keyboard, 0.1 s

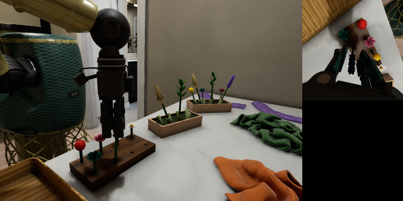R -90 200 423, 0 100 0, -7 0 100, 36. Camera 334, 1 29 96, 100 -2 0

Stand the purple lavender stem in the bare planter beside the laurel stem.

> f1
